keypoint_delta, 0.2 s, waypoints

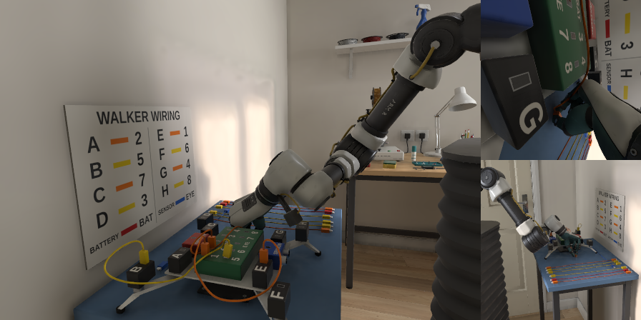R 11 308 666, 8 84 53, -99 14 -6, 0, tips 16 37 124, 16 56 126, 6 43 70, -10 40 62, -21 39 56. Base. Camera 324, -1 16 99, 100 4 0

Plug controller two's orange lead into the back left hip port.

R501502500501500501501500501t502515494i503484494m500500497r500500497l501500498 B500500501
